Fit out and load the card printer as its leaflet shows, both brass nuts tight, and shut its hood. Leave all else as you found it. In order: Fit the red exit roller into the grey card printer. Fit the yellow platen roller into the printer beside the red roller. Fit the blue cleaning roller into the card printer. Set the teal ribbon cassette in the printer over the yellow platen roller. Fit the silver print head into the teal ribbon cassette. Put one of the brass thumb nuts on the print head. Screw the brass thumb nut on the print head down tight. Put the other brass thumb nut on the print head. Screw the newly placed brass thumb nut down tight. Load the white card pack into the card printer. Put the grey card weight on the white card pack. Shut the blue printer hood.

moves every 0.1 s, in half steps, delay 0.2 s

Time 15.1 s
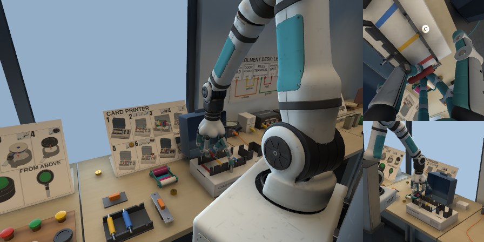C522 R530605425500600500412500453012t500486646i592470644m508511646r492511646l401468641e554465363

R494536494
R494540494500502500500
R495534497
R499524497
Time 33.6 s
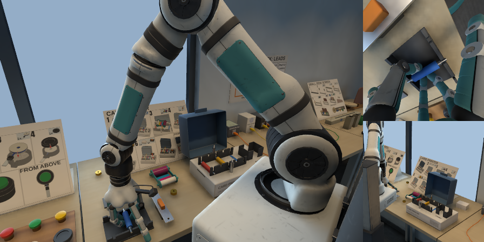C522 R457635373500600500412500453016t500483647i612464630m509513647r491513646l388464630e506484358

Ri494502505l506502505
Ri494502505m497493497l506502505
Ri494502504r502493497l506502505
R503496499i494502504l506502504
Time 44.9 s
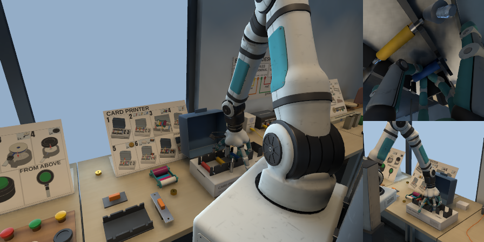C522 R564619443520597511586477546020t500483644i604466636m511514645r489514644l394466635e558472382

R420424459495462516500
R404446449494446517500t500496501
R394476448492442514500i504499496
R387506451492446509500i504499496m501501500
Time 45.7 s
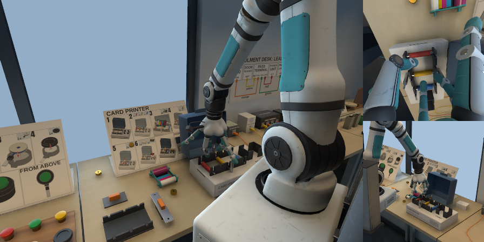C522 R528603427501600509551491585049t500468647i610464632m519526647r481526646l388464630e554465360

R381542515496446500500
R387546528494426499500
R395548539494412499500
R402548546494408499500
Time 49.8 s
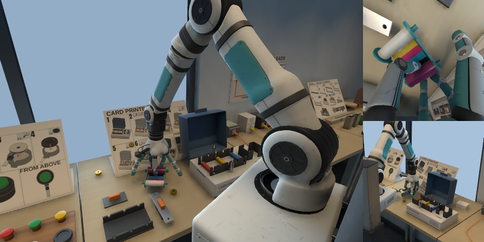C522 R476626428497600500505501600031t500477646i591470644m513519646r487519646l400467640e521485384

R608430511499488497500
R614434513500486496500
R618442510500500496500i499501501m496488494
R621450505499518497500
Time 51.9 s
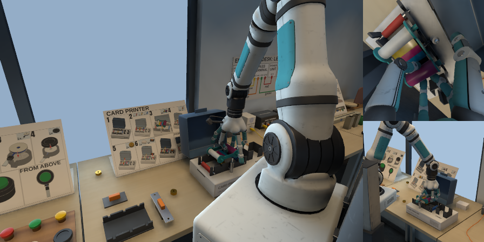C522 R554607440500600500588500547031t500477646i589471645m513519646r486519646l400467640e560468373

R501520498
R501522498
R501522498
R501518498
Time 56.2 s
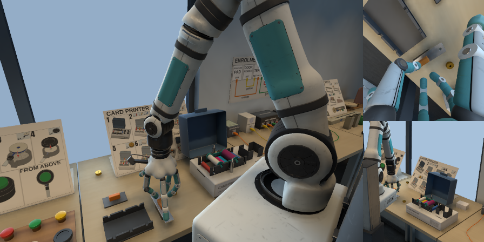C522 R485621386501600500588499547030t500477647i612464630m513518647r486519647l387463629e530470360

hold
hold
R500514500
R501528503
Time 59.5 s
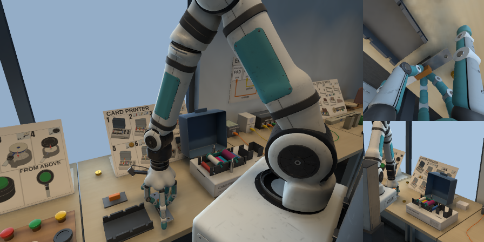C522 R484631386500600500588500547011t500486646i600468640m507511646r493511646l409470644e522476365

R560432541
R583434557t500515491m496489494
R590440564500502500500
R593444566500502500500
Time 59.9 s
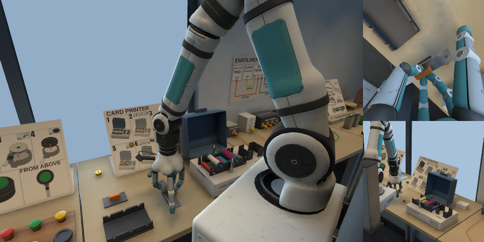C522 R493618392500600500588500547011t500486646i600468640m507511646r493511646l411471645e534469361

R592442567
R592442567
R594446569
R598454571m496489494r504487493
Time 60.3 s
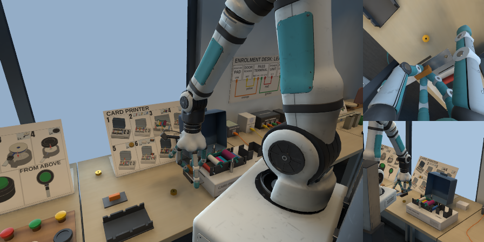C522 R512606406499600499588502547011t500486646i600468640m508511646r493511646l411471645e550464356

R598462573
R593476577
R586492582
R570510573
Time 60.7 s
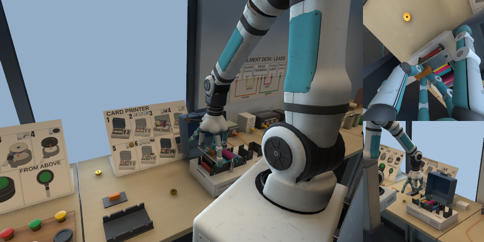C522 R532597421498600499588502547011t500486646i600468640m507511646r493511646l411471645e558463352

R548524552t500516490m497488494r504487493
R525524529502498497500
R509514512
hold
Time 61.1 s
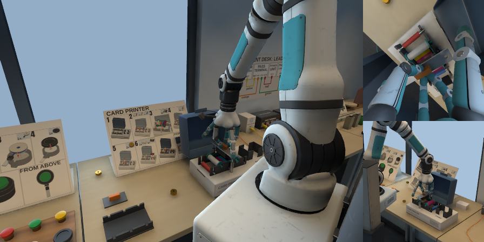C522 R545600434499600499588501547011t500486646i600468640m508511646r493510646l411471645e559465362

hold
hold
hold
hold
hold
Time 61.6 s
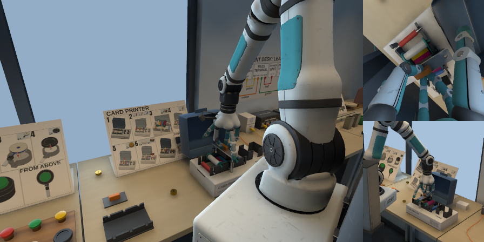C522 R546601435500600500588500547011t500486646i600468640m508511646r493510646l411471645e558465364

Rm498488494r503487493
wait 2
R497500501497502501500
R496504502
R499510502
R500512500
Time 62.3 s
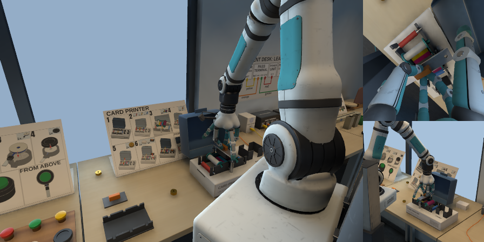C522 R545601435500600499589501547011t500486646i600468640m508510646r493510646l411471645e558466365

R501516498
R501518498
R503518499r502486493
R503514499
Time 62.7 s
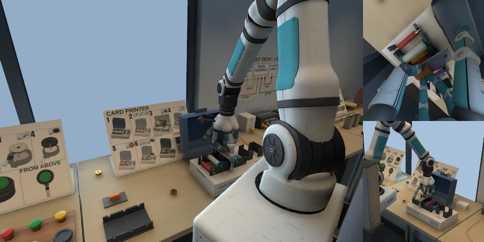C522 R545605435500600499589501547011t500486646i600468640m508510646r493510646l411471645e558466368

R500508500
hold
hold
hold
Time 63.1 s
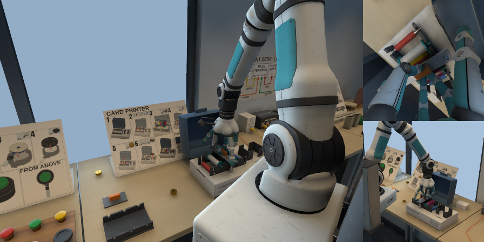C522 R545607435500600499589501547011t500486646i600468640m508510646r492510646l411471645e557467371

R501500498t500508495m499494497r501493497
Rt500499500m500499500r500499500
Rm500501500r500501500
Rm501501500r499501500
Rt500500499
Rt500499500m501501500r498501500
Rt500495500i501500499m504504500r496504500l498500499
Rt500494500i507498495m505506500r494506500l488496494
Rt500496500i508497494m506506500r494507500l487496492
Rt500499500i508497494m504505500l487496492
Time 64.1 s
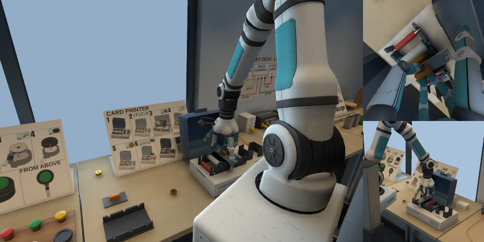C522 R545607435500600499589501547019t500481647i600468640m510513646r490513646l409471644e557467371

R503488499i505498496m503504501r499501501l489496492
R502468501i504499496m501502501r501499501l490497492
R500464500i504499496m499499501r502498500
R501480498i504499496m498498500
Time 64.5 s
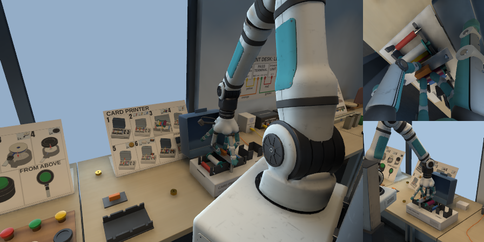C522 R545606435500600499589501547030t500479647i608465634m514519646r486519647l392465634e557467370

Rl496499496
hold
Rl496498496
Rt500497501i499500501m501502501r498503501l498499498
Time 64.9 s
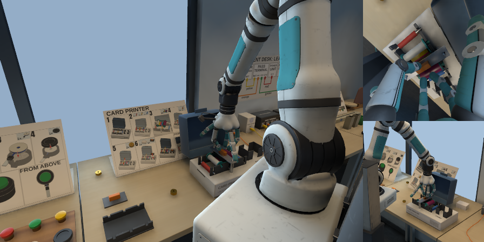C522 R545602435500600499589501547027t500479647i612464630m513518647r488517647l390465632e558466366

Rt500481506i493502506m511515506r488516506l505501504
Rt500460506i483505512m526536506r474536506l516505511
Rt500448501i477507515m534547500r466547500l523507515
Rt500456496i480507511m529540494r471540494l520507511
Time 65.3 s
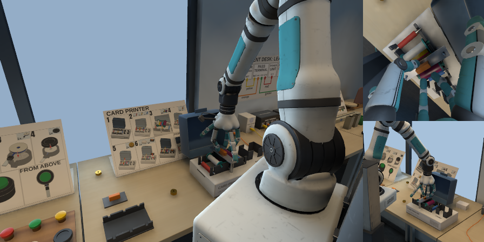C522 R545602435500600499589501547049t500467651i609465633m519526651r481526651l391465633e558466366

Rt500471494
Rt500483496
Rt500492497
hold
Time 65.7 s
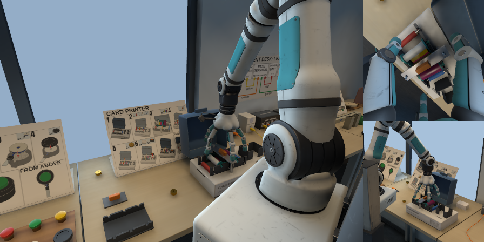C522 R545602435500600499589501547157t500414648i587472646m551570648r449570648l413472646e558466366

R500488500i500500501
R498472499500498500500t500501500
R491464492500484500500t500505500i495501500m498497500r502497500l505501500
R479470485500462500500t500508500i491503500m496494500r504494500l508502500
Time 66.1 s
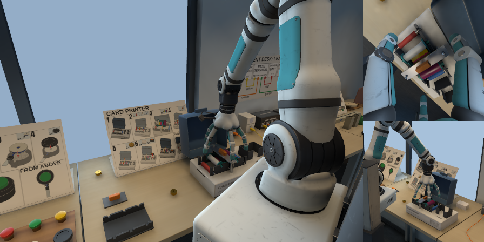C522 R545601435500600499588501547158t500409646i586472646m552572647r447572647l414472646e558466366

R469484479500444500500t500510500i490503500m494492500r506492500l510503500
R463498476500438500500t500510500i490503500m494492500r506492500l509503500
R463508473500436500500t500509500i490503500m494492500r506492500l510503500
R462510475501436498500t500507500i490503500m494492500r506492500l510503500
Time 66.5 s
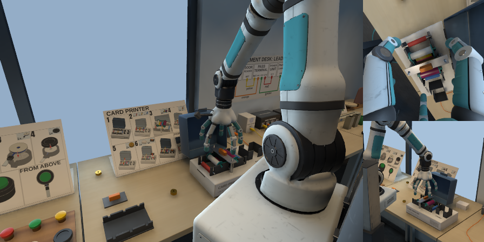C522 R540596432500600499570500571145t500419647i576475647m547565647r453565647l424475647e558464360

R460512473501436498500t500506500i490503500m494491500r506491500l511503500
R458512472500434500500t500506500i489504500m494491500r507491500l511504500
R458514472499434502500t500506500i489504500m494491500r507491500l511504500
R457514474500436500500t500507500i489504500m493491500r507491500l511504500
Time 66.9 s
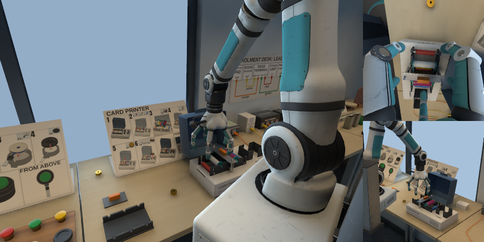C522 R531598426502600500529499596122t500429647i564479647m540555647r460555647l436479646e556464358

R457518471500436500500t500508500i489503500m493491500r507491500l511503500
R454520472498436499500t500509500i489503500m493491500r507491500l511503500
R454524472497436501500t500509500i489503500m493491500r507490500l511503500
R451528473499436502500t500509500i489504500m493490500r507490500l511504500
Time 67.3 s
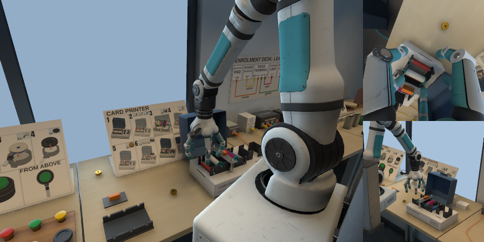C522 R522602420502600501481499598098t500438647i550484647m532544647r469544647l449483646e553464359

R452532471499436502500t500509500i489504500m493490500r507490500l511504500
R454532472497436501500t500510500i489504500m493490500r507490500l511504500
R457534474497436501500t500511500i489504500m493491500r507491500l511504500
R460536478499436502500t500511500i489503500m493491500r507491500l511504500
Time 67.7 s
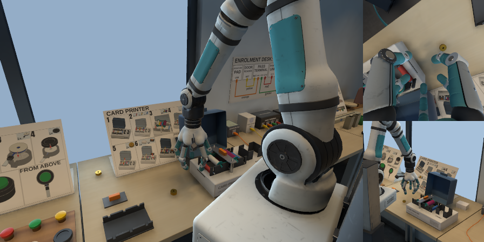C522 R511608414502600501437501578071t500450647i537488647m524532647r477532647l462488647e548466362

R462538482499436502500t500511500i494502500m496495500r503495500l505502500
R465536484499436502500t500511500i496501500m497496500r503496500l504501500
R466536487498436503500t500511500
R468538490498436503500t500502499i495502498m497495498r503495498l505501499
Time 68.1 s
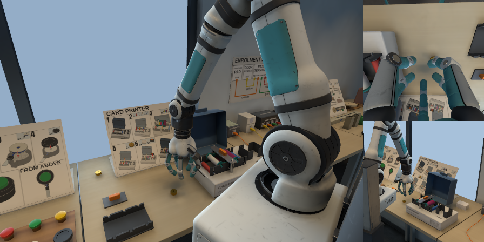C522 R502617410502600501408501540047t500464647i527491647m517524647r483523647l473491647e540469367

R474542493499444502500t500506497i489504495m493490495r506491495l511504495
R483540494499460502500t500503500i500500499m500500499r499500500l501500500
R492530498499476502500t500504499i497501499m498498499r502498499l503501499
Rt500507498i493502497m496494497r505494497l507502497
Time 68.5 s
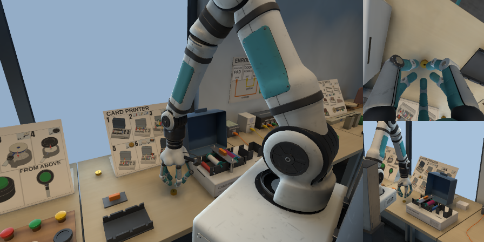C522 R495625408501600500400501498031t500472645i520494644m512517644r488517644l480494644e532474372

Rt500500501i504499502m503503502r498503502l496499502
R503498499
Rr495506503
R502506501m502503501l497499501
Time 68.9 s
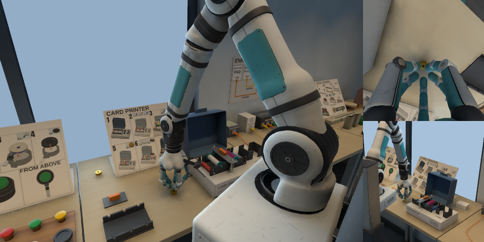C522 R494628408500600500400500491028t500476645i520494645m512517645r488517645l480494645e529476374

R502520501502500501500
R502532501
R502532501
R502528501
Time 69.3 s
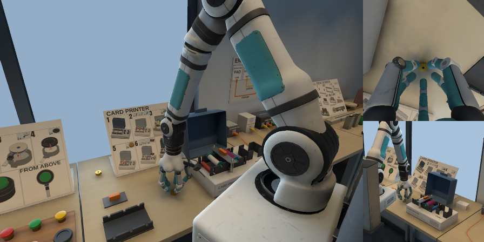C522 R494631408500600500400500491037t500474647i525492647m516521647r485521647l475492647e527477376

R502522501
R502514501t500504500i497501500m498497500r503497500l504501500
R503506499t500505500i495501500m497496500r503496500l505502500
Rt500505500m497496500r503495500l506502500
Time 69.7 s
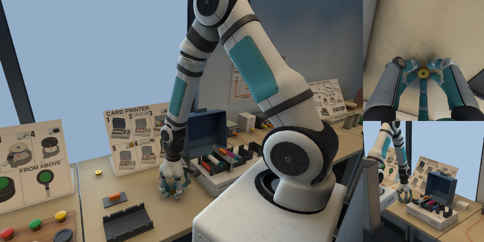C522 R494637408500600500400500491037t500474647i525492647m516521647r485521647l475492647e524481379

Rt500505500i495501500m497496500r503495500l506502500
Rt500505500i495502500m497496500r504495500l506502500
Rt500505500i495502500m497496500r504495500l506502500
Rt500502499i498501499m498499499r502498499l503501499
